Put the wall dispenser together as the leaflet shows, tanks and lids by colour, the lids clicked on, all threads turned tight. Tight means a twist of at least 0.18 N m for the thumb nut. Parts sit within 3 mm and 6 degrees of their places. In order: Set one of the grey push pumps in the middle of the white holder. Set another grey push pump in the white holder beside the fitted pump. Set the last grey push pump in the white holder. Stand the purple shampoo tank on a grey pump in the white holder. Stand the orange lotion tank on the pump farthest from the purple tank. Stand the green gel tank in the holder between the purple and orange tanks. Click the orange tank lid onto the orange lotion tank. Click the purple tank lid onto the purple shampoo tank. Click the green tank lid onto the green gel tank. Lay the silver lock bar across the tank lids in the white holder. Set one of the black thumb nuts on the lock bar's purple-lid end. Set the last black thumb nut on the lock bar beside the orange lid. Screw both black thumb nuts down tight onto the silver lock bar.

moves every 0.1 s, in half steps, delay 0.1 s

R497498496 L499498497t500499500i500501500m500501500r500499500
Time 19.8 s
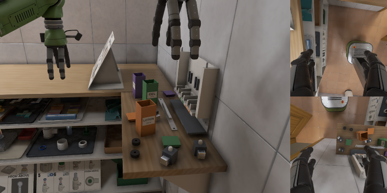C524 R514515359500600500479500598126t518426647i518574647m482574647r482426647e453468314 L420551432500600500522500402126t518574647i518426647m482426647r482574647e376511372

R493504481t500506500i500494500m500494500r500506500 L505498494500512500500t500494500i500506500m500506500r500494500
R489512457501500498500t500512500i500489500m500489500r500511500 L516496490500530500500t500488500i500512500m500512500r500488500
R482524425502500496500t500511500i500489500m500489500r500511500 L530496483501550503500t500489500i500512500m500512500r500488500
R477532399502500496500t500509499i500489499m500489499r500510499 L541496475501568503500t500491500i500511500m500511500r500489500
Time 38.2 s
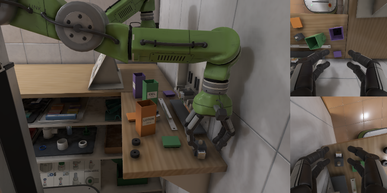C524 R542580361499600495400500505046t518469647i518531647m482531647r482469647e465506362 L505545486510599501488500599047t518531647i518469647m482469647r482531647e432517466

hold
hold
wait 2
R500498502
hold
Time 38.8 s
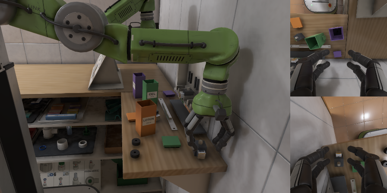C524 R542580362500600495400500505046t518469647i518531647m482531647r482469647e465506362 L505545486510599501488500599047t518531647i518469647m482469647r482531647e432517466

hold
hold
Rt500507500i500493500m500493500r500507500
hold
Rt500505500
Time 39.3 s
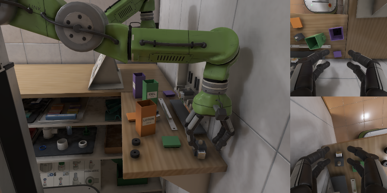C524 R542580362500600495400500505040t518472647i518528647m482528647r482471647e466506362 L505545486510599501488500599047t518531647i518469647m482469647r482531647e432517466

hold
hold
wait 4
R498516500500496500500
R498532500500492500500
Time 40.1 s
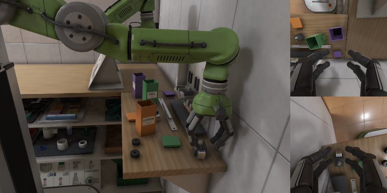C524 R542580362500600495400500505033t518475647i518524647m482524647r482476647e466506362 L505545486510599501488500599047t518531647i518469647m482469647r482531647e432517466

R498542500
R500542500500496500500
R498536500
R498524500
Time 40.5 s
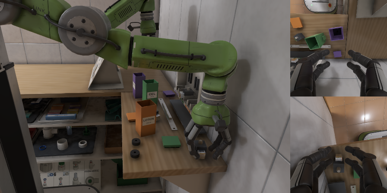C524 R542589362499600495400499500033t518475647i518524647m482524647r482476647e468508363 L505545486510599501488500599047t518531647i518469647m482469647r482531647e432517466

R496512499
hold
hold
hold
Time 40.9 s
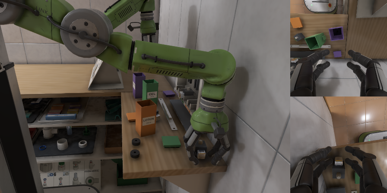C524 R542591362500600495400500500033t518475647i518524647m482524647r482476647e468509363 L505545486510599501488500599047t518531647i518469647m482469647r482531647e432517466

Rm500492500r500508500
Rm500487496r500513496
Rm500487496r500513496
Rm500487495r500513495
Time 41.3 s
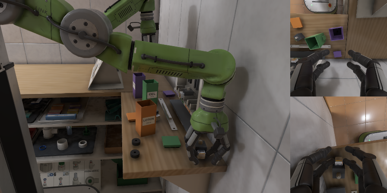C524 R542591362500600495400500500033t518475647i518524647m482517646r482483646e468509363 L505545486510599501488500599047t518531647i518469647m482469647r482531647e432517466

Rm500487495r500513495
hold
hold
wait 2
R497482504500504500500
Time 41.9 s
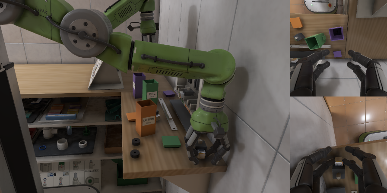C524 R542591362500600495400500500033t518475647i518524647m482517645r482483645e468509363 L505545486510599501488500599047t518531647i518469647m482469647r482531647e432517466

R495464509500510500500
R482452526500526500500
R470448544500544500500
R460446557500558500500
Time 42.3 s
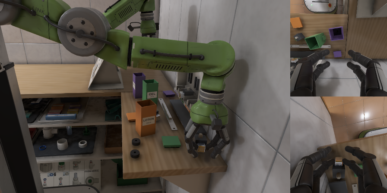C524 R541585364499600495400500509033t518475647i518524647m482517645r482483645e465509364 L505545486510599501488500599047t518531647i518469647m482469647r482531647e432517466

R455448565500566500500
R449450566502568502500
R447450568502566502500
R450448570500564502500
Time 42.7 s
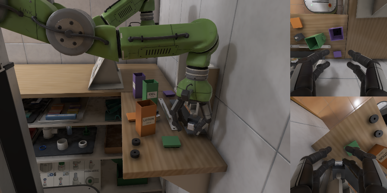C524 R532574377498600496415501552033t518475647i518524647m482516645r482483645e457509367 L505545486510599501488500599047t518531647i518469647m482469647r482531647e432517466

R458448575500564502500
R477454584502564502500
R500464589502562502500
R527476582502560502500
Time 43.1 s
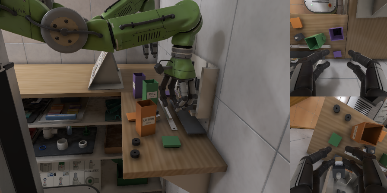C524 R524564393496600497448501585033t518475647i518524647m482516645r482483645e453509372 L505545486510599501488500599047t518531647i518469647m482469647r482531647e432517466

R543490570502554502500
R540502548502538500500
R527508528500524498500
R509506511
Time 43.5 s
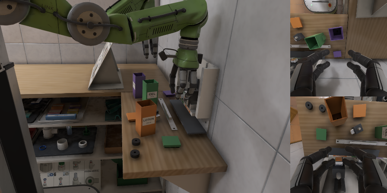C524 R531562408494600499483500598033t518475647i518524647m482516645r482483645e464506380 L505545486510599501488500599047t518531647i518469647m482469647r482531647e432517466

R500500500502504498500
hold
R498498498
hold
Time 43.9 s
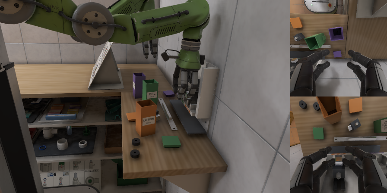C524 R533563410495600499488500599033t518475647i518524647m482516645r482483645e465506381 L505545486511599501488500599047t518531647i518469647m482469647r482531647e432517466

hold
hold
hold
hold
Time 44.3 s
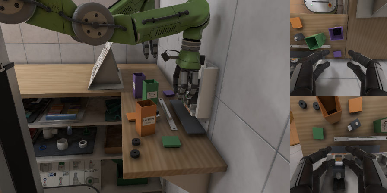C524 R533563410495600500488500599033t518475647i518524647m482516645r482483645e465506380 L505545486510599501488500599047t518531647i518469647m482469647r482531647e432517466

hold
hold
R498498498
hold
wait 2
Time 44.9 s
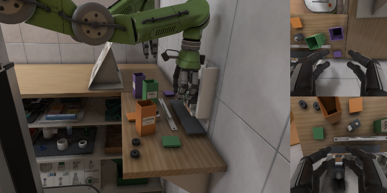C524 R533563410495600500488500599033t518475647i518524647m482516645r482483645e465506380 L505545486510599501488500599047t518531647i518469647m482469647r482531647e432517466

R496506497501496492500
R495514495502494488500
R495522495501496490500
R496526497
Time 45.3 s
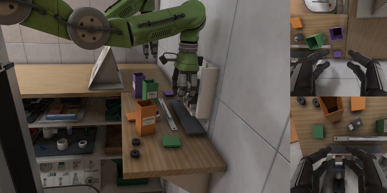C524 R533566409500600500485500599033t518475647i518524647m482516645r482483645e461509379 L505545486510599501488500599047t518531647i518469647m482469647r482531647e432517466

R498528500
R498524500
R498514500
hold
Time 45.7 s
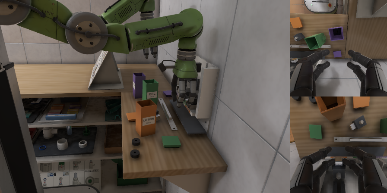C524 R533571410501600500485500599033t518475647i518524647m482517645r482483645e461511379 L505545486510599501488500599047t518531647i518469647m482469647r482531647e432517466

hold
hold
Rm500508500r500492500
Rm500506499r500494499
